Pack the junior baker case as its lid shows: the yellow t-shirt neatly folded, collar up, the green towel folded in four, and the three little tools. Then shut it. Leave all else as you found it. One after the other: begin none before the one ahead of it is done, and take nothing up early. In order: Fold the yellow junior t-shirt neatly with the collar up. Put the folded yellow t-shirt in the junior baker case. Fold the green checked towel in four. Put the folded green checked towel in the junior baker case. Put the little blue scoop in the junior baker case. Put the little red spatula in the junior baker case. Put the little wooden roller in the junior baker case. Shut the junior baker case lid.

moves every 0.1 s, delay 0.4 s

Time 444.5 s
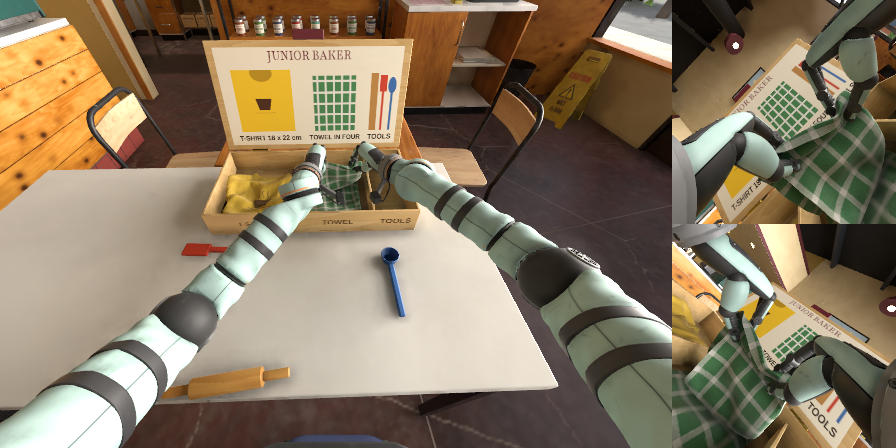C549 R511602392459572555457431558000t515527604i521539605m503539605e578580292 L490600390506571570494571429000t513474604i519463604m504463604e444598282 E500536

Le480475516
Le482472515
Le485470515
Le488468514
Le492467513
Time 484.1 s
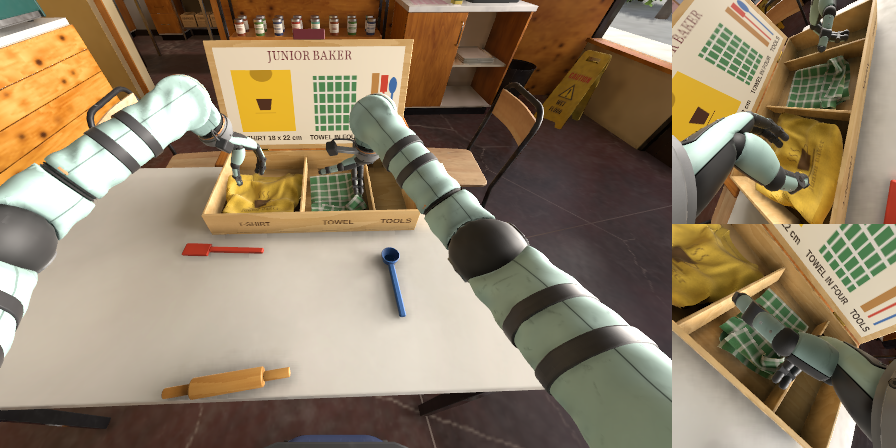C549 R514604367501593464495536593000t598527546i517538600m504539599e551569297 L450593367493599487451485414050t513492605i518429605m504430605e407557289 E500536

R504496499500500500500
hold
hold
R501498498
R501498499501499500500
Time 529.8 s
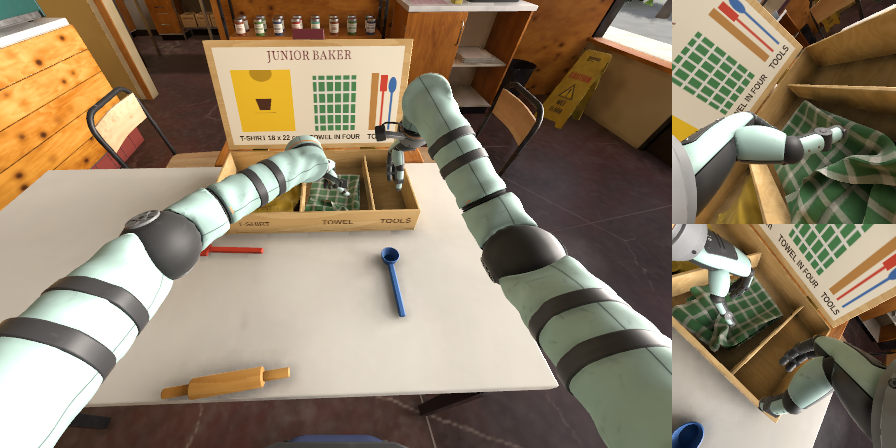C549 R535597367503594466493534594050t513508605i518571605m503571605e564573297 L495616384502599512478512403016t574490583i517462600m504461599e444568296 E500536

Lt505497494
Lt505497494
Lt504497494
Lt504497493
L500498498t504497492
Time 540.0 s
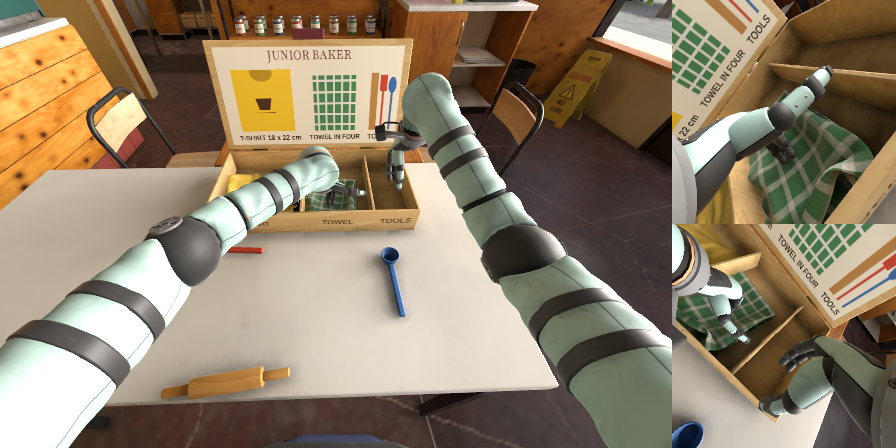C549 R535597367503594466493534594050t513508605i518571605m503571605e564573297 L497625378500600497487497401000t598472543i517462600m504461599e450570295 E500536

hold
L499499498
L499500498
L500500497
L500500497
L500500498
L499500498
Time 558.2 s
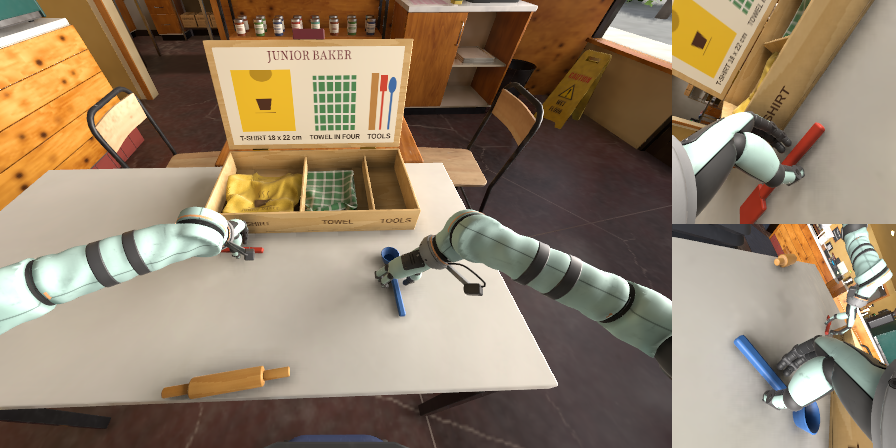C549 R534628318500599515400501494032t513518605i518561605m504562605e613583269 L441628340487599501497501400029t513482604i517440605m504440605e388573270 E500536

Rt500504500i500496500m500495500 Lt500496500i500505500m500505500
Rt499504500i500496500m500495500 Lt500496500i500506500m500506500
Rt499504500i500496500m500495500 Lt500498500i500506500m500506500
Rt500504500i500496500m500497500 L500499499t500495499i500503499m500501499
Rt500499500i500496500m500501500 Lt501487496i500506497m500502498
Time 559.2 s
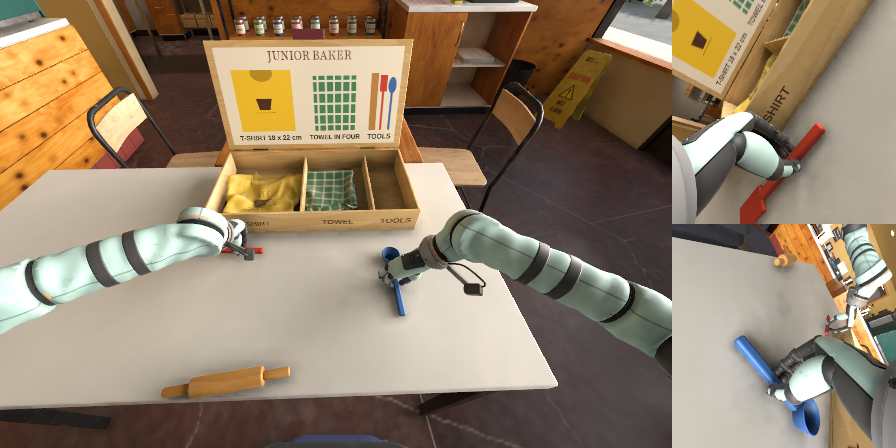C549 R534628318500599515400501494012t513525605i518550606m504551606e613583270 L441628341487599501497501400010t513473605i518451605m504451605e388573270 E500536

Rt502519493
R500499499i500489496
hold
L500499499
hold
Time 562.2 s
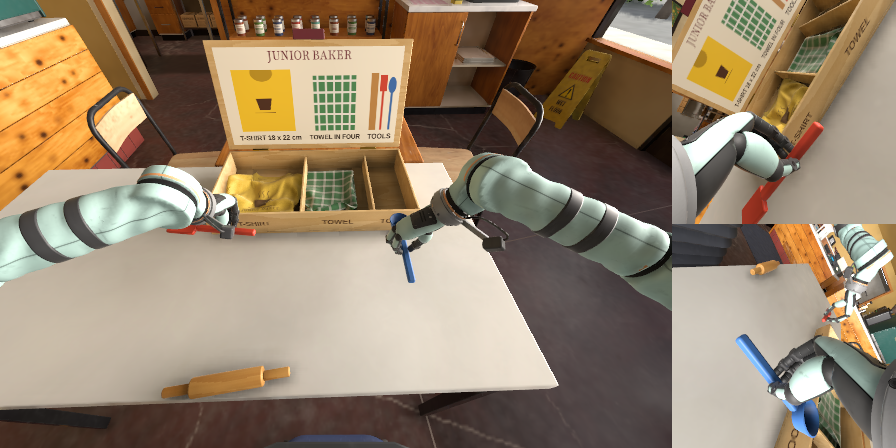C549 R536604326505599516400506495009t513528604i518549605m503549605e613569277 L443604337487599502484500401008t513472604i517451605m503451605e384561269 E500536

R504487524502501495500 L503483498500510500500
R503489523502502495500 L503485498500510500500
R503491523502502495500 L503486498500510500500
R503491523501501495500 L502487498500509500500
R504492522501501495500 L502489498500508500500
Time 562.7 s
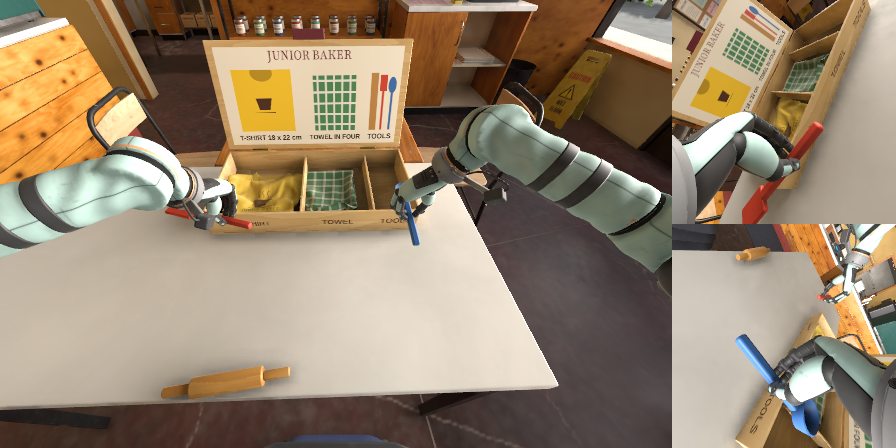C549 R538595341511598518401512497009t513528604i518549605m504549605e607562284 L445594335487599504466500406008t513472604i517451605m503451605e382555268 E500536

R503494521502501496500 L503491498500508500500
R502495519502501496500 L503492498500507500500
R503496517502501496500 L502493499500506500500
R503496515502501497500 L501495499500505500500
R502497514501501498500 L501496498500505500500
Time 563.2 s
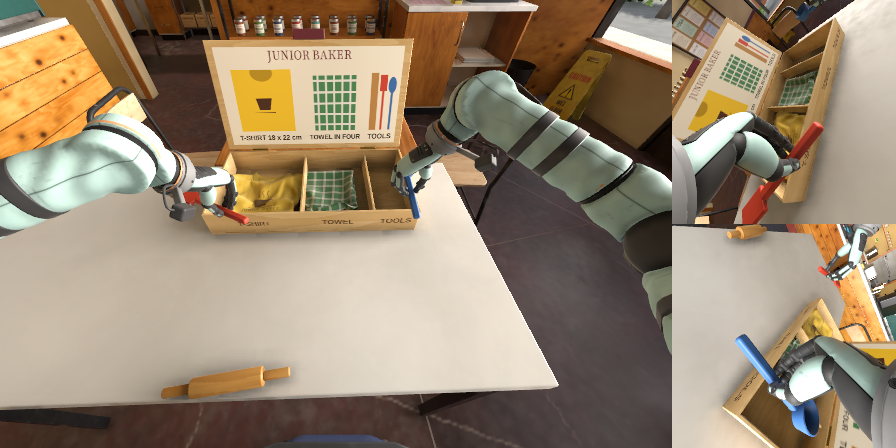C549 R540591354521596518402521500009t513528604i518549605m504549605e598557291 L447588335488599506450499413008t513472604i517451605m503451605e382552267 E500536

R502497513501501498500 L501496498500504500500
R501497511501501497500 L502497499500504500500
R501498510 L502497499500504500500
R502498508501500498500 L501498499500503500500
R501498504
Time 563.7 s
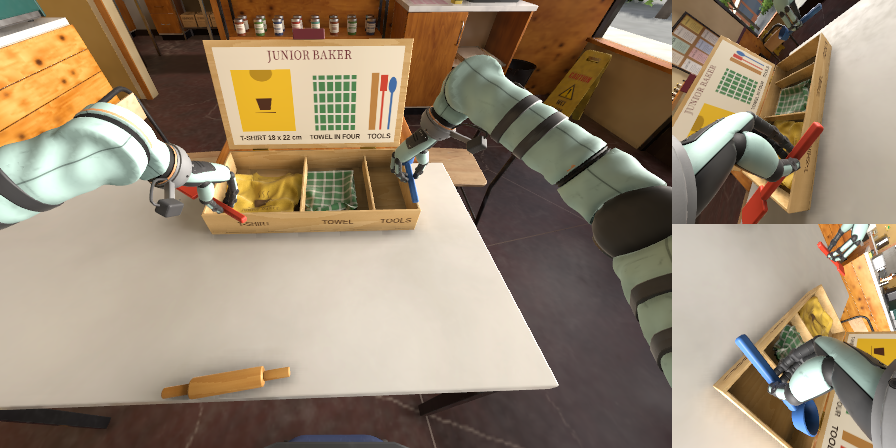C549 R541589364526595519403526502009t513528604i518549605m504549605e589554295 L448586334489599507441499419008t513472604i517451605m503451605e381552266 E500536

hold
hold
hold
hold
hold
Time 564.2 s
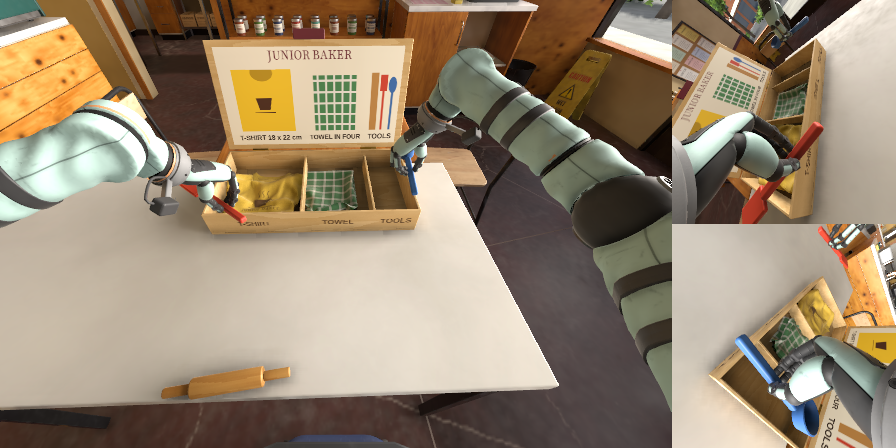C549 R542589368529594520404529502009t513528604i518549605m504549605e583553297 L448585334489599508437499422008t513472604i517451605m503451605e382552266 E500536

R500502499e496507502 L500501499
R500511499e497520504 L501510500e500509504
R501521499499500500500e499532507 L501519500499500500500e499516506
R501524500e502535508 L500523500e498522506
R501522500e505533508 L501522500e497523506
R501514499e506528508 L501514499501500500500e497520506
R500504497501500500500e505519507 L501505497e497514504
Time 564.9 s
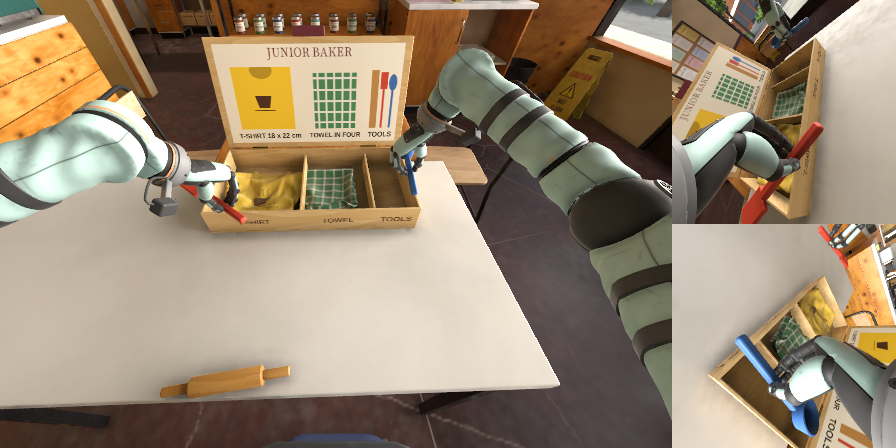C549 R542590368529593520404529502009t513528604i518549605m504549605e583555297 L448586334489599508437499422008t513472604i517451605m503451605e381551266 E500536

R500496496 L500497496501500500500t500482494m501508497
hold
R501497497
hold
R500500500
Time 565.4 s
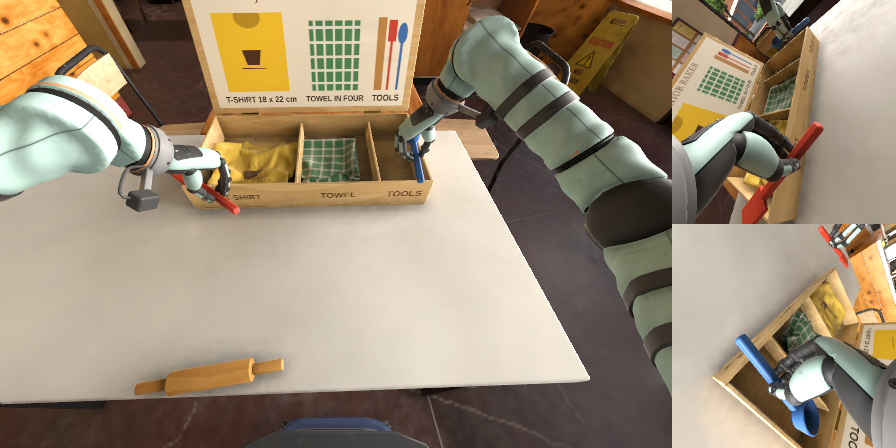C554 R542585358529594520404530502009t513528604i518549605m504549605e587555291 L448581324490599507437499422008t513472604i517451605m503451605e379546259 E500536

R500500501
R501499504500500499500t502518494m500491496 Lt502481493
R501499507500500498500
R500499509501500498500
R500500511501501497500
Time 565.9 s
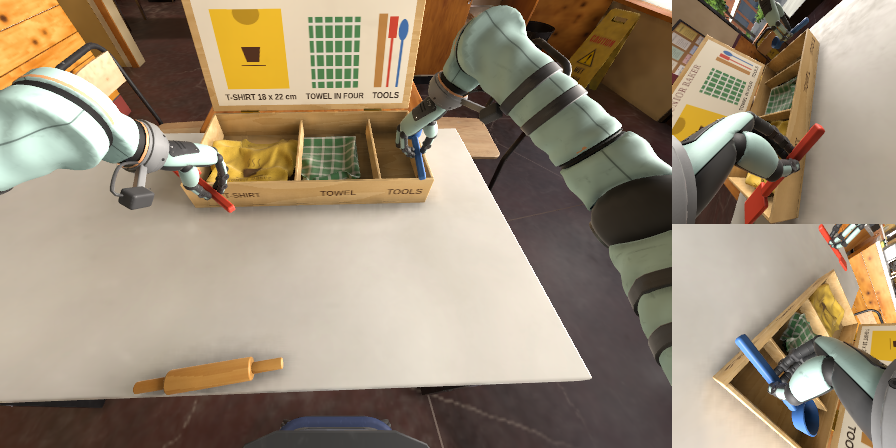C554 R542584358529594520404529502009t513528604i518549605m504549605e587555292 L448580324490599508437500422009t511473604i517452605m504451606e379545259 E500536

R501502513500501496500
R500503514500500496500
R500505513500500495500
R501507510500501494500 Lt503481493
R502511507501501495500
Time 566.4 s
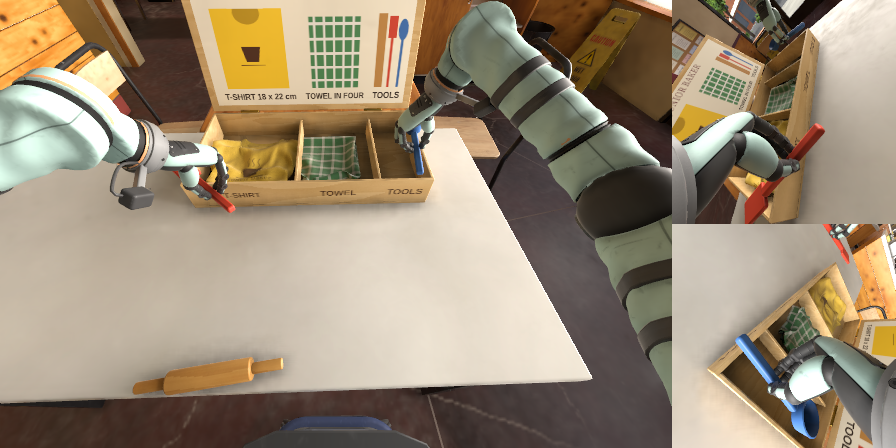C554 R542584363533592520406533503009t513528605i518549605m503549605e581553294 L448580324490599508437499422009t512473604i517452605m504451606e379545259 E500536

R502516505501500497500
R502519503501500498500 L501498499
R502519500
R502516498
R501513498
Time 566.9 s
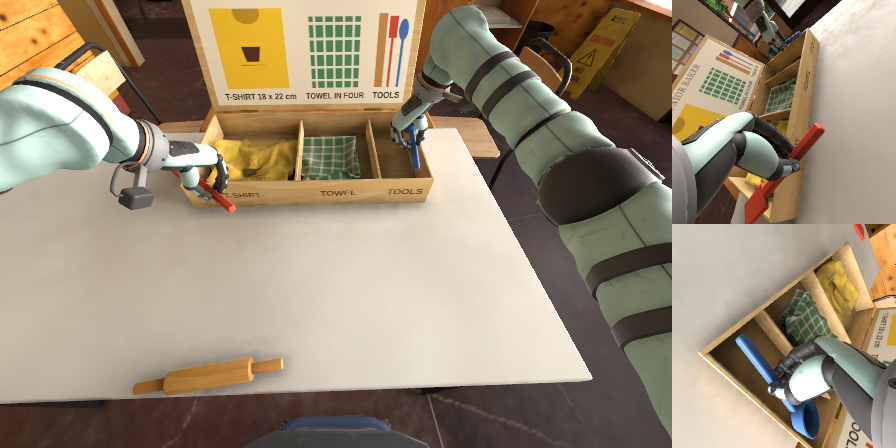C554 R543589370541589518409541504009t513528605i518549605m503549605e570550296 L448580324490599508437499422009t512473604i517452605m504451606e380545259 E500536

R501511497
R501509497
R502507497
R501504497
hold
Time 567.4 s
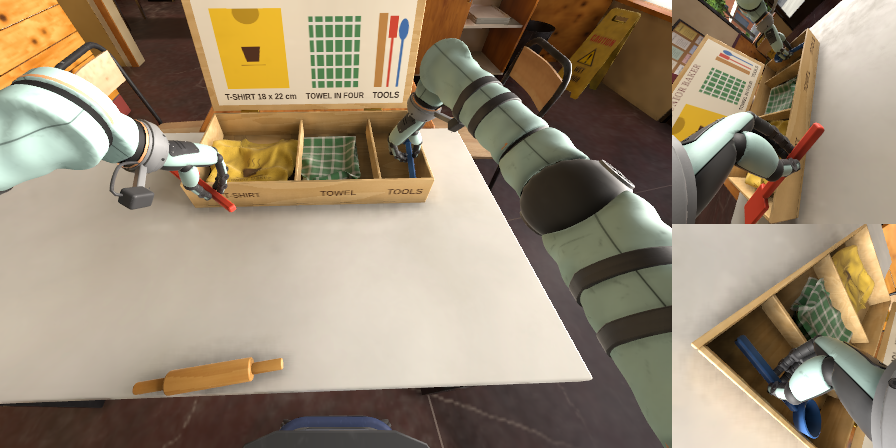C554 R543599372543588519410543504009t513528605i518549605m503549605e567554296 L448580324490599508437499422009t512473604i517452605m504451606e379545259 E500536

R501499497
hold
Rt500518493m501491495
hold
hold
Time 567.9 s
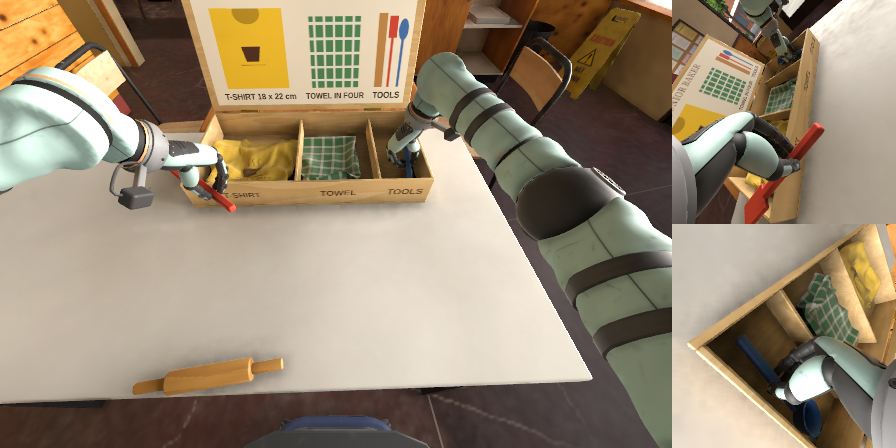C554 R544603372543588519410543504009t513528605i518549605m503549605e567556296 L448580324490599508437499422009t512473604i517452605m504451606e379545259 E500536

R501498496
hold
R501498496
hold
hold
hold
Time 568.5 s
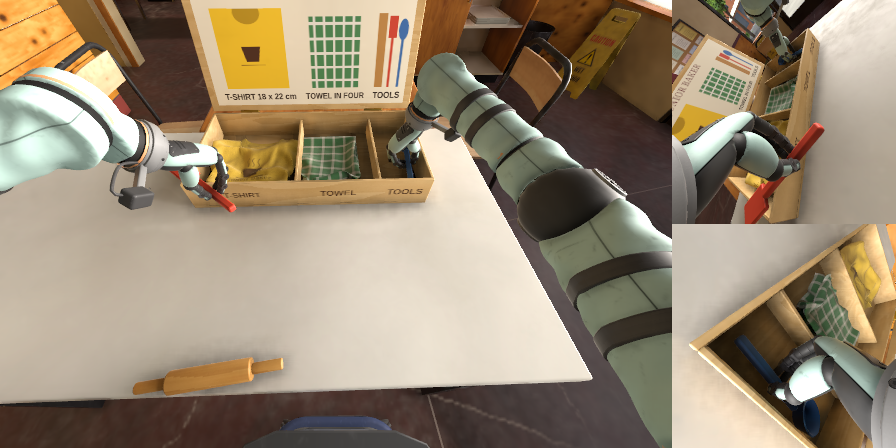C554 R544603372543588519410543504009t513528604i518549605m505549605e568557296 L448580324490599508437499422009t512473604i517452605m504451606e379545259 E500536

R501500498 Lt504481493m500508496
R501502498
R501503497500500499500
R501503497
R501502497
R501502497
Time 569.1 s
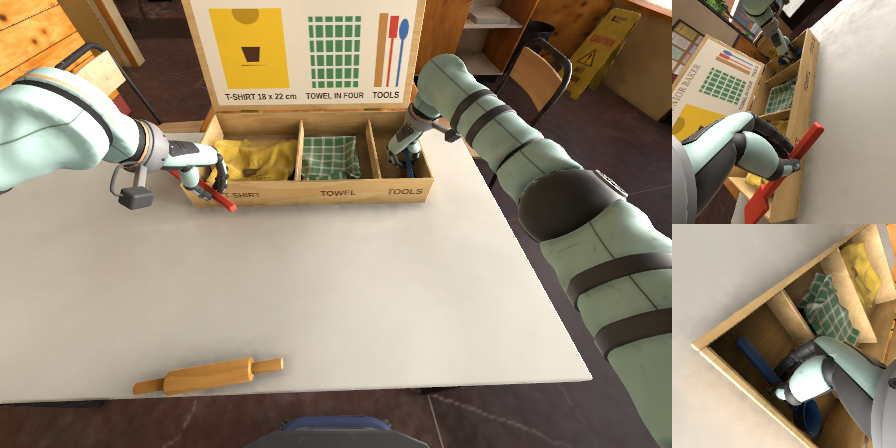C554 R544603372543588519410543504009t513528604i518549605m505549605e568557296 L448580324490599508437499422008t513473605i517452605m503452606e379545259 E500536

R501502498 Lt501481493i500512495m501506497
R501502498
R501502497
R501503497
hold
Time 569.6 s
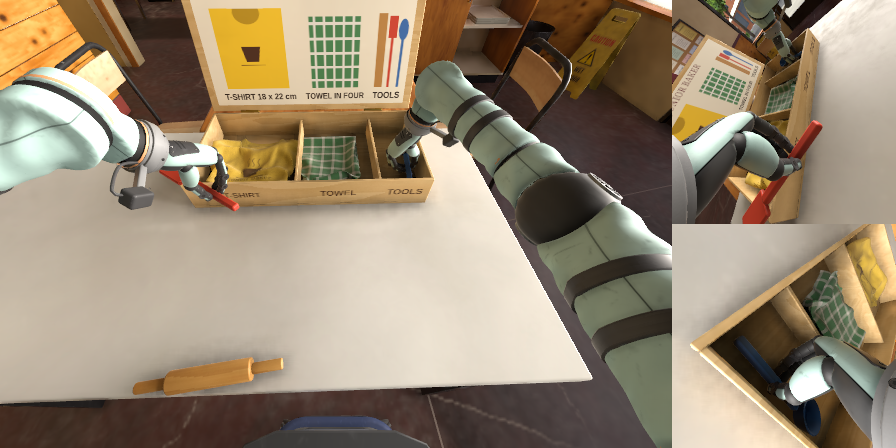C554 R544606372543588519410544504009t513528604i518549605m505549605e568558296 L448580324490599508437499422008t514473605i517452605m503452605e379545259 E500536

Rt502519493
R500499497
hold
Lt500481493
R501498497
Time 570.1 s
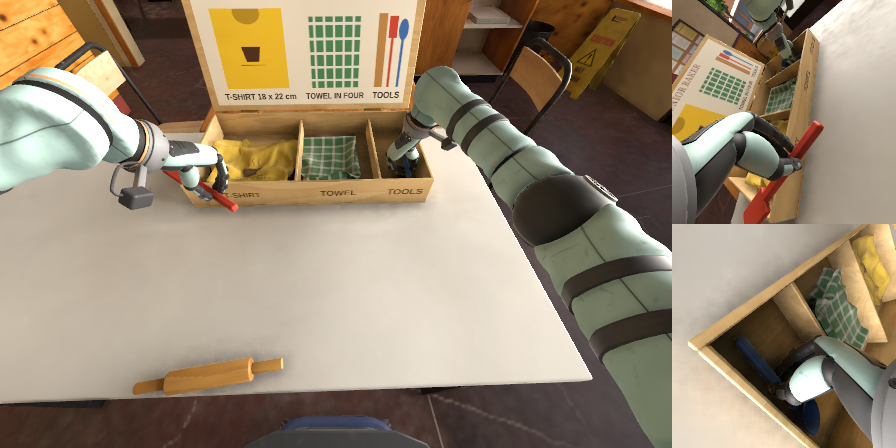C554 R544608372544588519410544504009t513527604i518549605m505549605e567559295 L448580324490599508437499422008t514473605i518452605m504452605e379545259 E500536

Rt501511497i499494498m499495498
Rt500502500i500499500m500499500
Rt500499500i500501500m500501500
Rt500499500i500502500m501501500
Rt500499500i500502500m500502500
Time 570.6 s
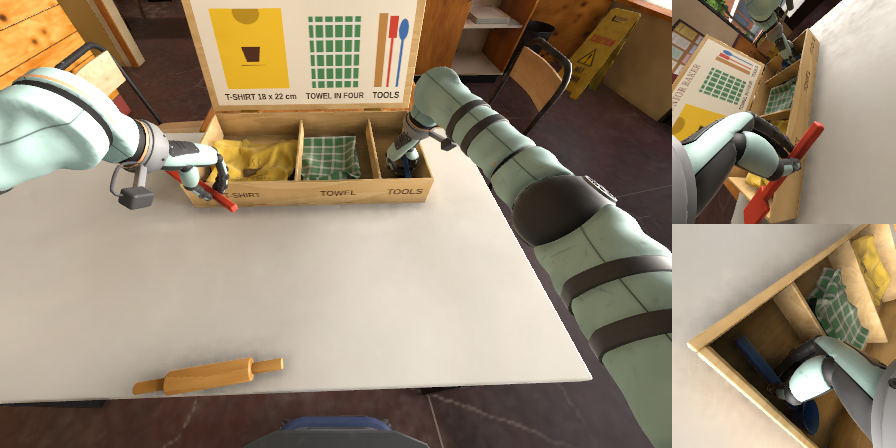C554 R544608372543588519410544504009t513527604i518549605m505549605e567559295 L448580324490599508437499422008t514473605i518452605m504452605e379545259 E500536

Rt500498500i500503500m500503500
Rt500497500i500503500m500504500
hold
hold
hold
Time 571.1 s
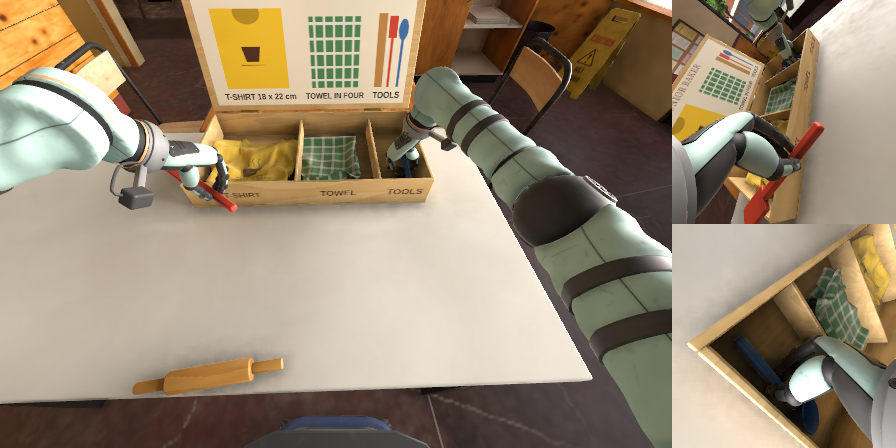C554 R544608372543588519410544504014t512525605i518551605m505551605e567559295 L448580324490599508437499422008t513473605i518452605m504452605e379545259 E500536

Ri500502500
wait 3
R500494497
R500490497
R500487497
R499484497t500501500m499500500
R499481497m499501500
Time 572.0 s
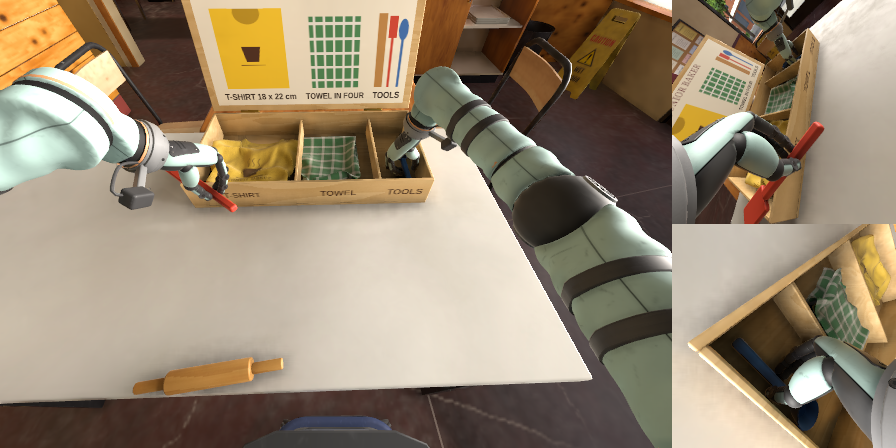C554 R544608372543588519410544504020t512522605i518554605m505555605e567559296 L448580324490599508437499422008t513473605i518452605m504452605e379545259 E500536

R499478496500500502500
R499474495500500503500
R500471494500500504500
R501472493500501505500
R501474491500502506500
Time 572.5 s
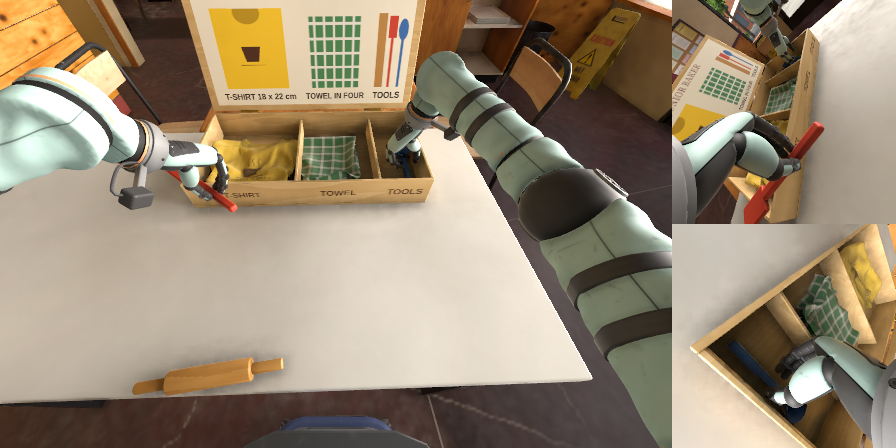C554 R543601371543588519410544504020t512523605i518555605m504555605e568556296 L448580324490599508437499422008t513473605i518452605m504452605e379545259 E500536

R503476487499503506500
R504480484498504506500e519496496
R505483482498504507500e521498494
R506486481498504506500
R507489481498504505500
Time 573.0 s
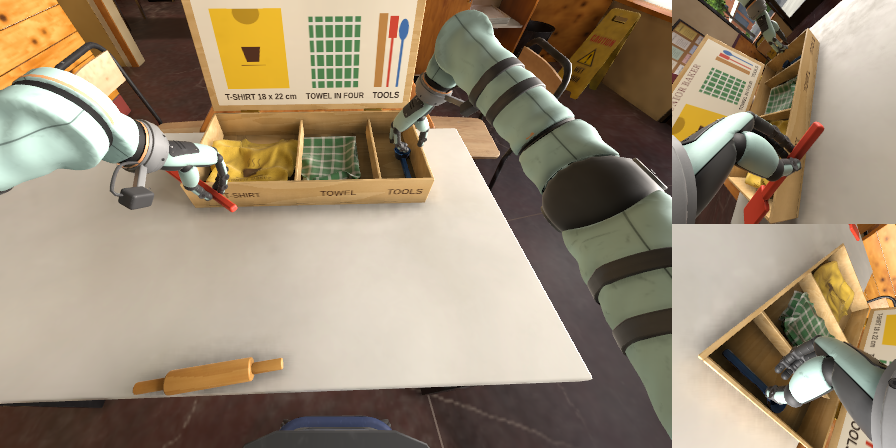C554 R543587369536591519407536505020t512523605i518555605m504556605e574552295 L448580324490599508437499422008t513473605i518452605m504452605e379545259 E500536

R506492483499503504500
R505494486499502503500
R504495489499502503500
R502497493499501502500
hold
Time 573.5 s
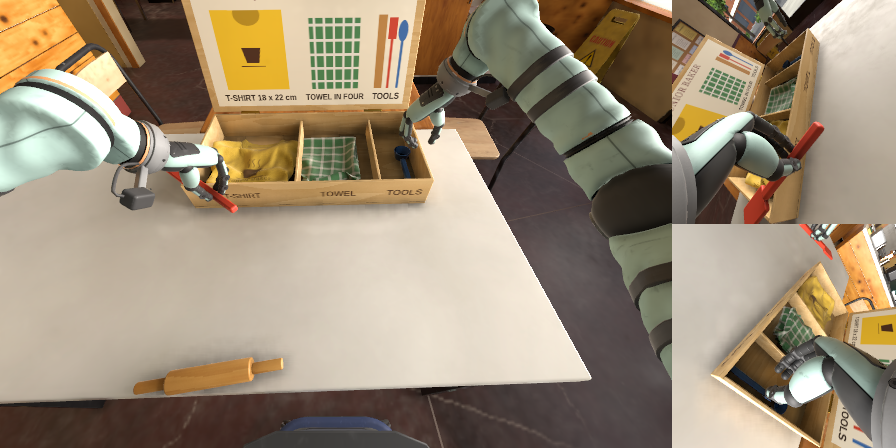C554 R545579360528595514404526511020t512523605i518555605m504556605e587552292 L448580324490599508437499422008t513473605i518452605m504452605e379545259 E500536

hold
hold
hold
R500499499
R500499500
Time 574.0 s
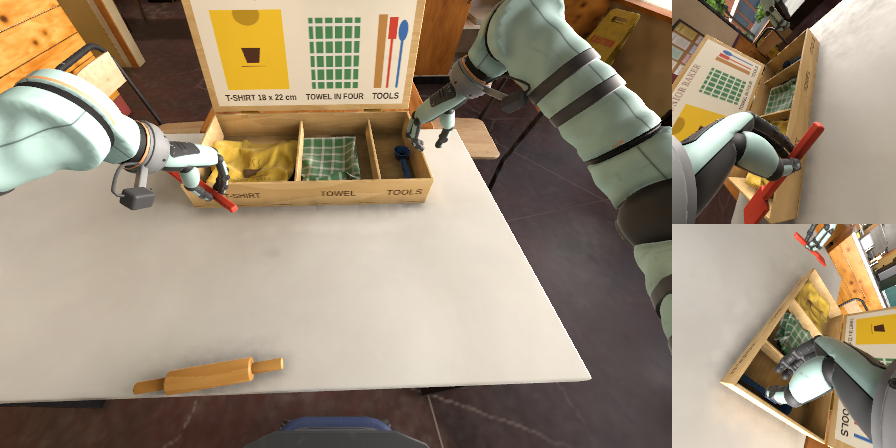C554 R546578356524596512404523514020t512523605i518555605m504556605e592553290 L448580324490599508437499422008t513473605i518452605m504452605e379545259 E500536

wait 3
E493500
E471500
E438500
E405500
E379500
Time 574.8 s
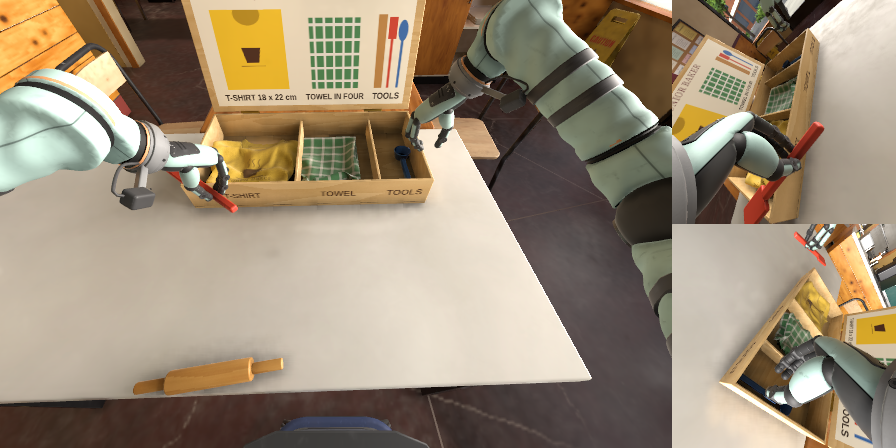C554 R546578356524596512404523514020t512523605i518555605m504556605e592553290 L448580324490599508437499422008t513473605i518452605m504452605e379545259 E500536

E367500
E370500
E387500
E417500
R501498499 E452500
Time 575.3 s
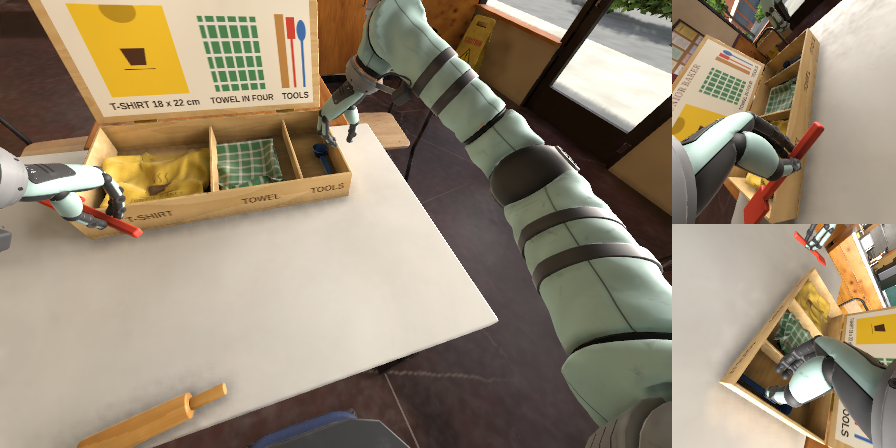C552 R500578363519596520405523480020t512523605i518555605m504556605e565553316 L418580301488599504467499406008t513473605i518452605m504452605e375546216 E479536

hold
hold
hold
hold
hold
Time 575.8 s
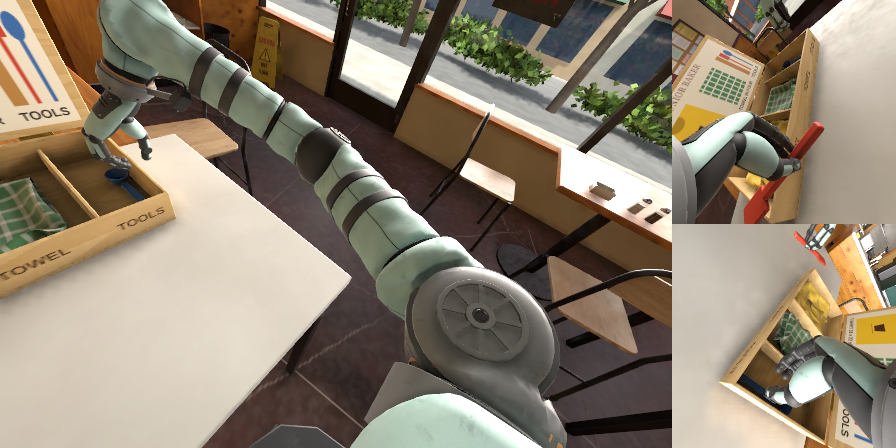C545 R428580341506596527429523433020t512523605i518555605m504556605e508555336 L392583245488599497522499402008t513473605i518452605m504452605e401548150 E447536

hold
E504500
E520500
E548500
E580500
E610500
E633500
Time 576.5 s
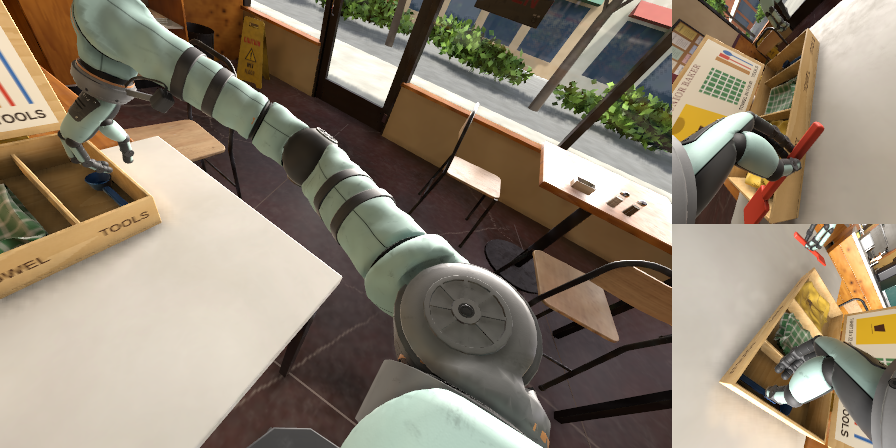C544 R426580340505596527431523432020t512523605i518555605m504556605e506555336 L392583243488599496523499403008t513473605i518452605m504452605e402548149 E446536

E646500
E648500
E638500
E617500
E588500
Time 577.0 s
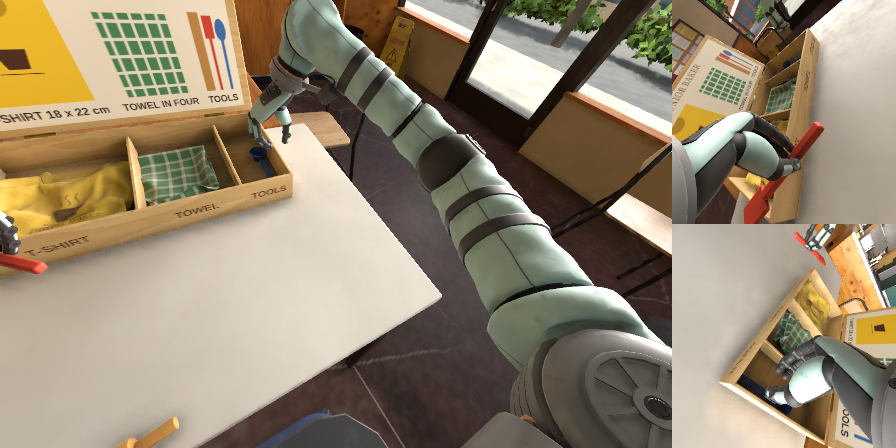C551 R492578363518596521406523475020t512523605i518555605m504556605e560553320 L414581296487599503472499404008t513473605i518452605m504452605e376546208 E476536

E554500
hold
hold
hold
hold
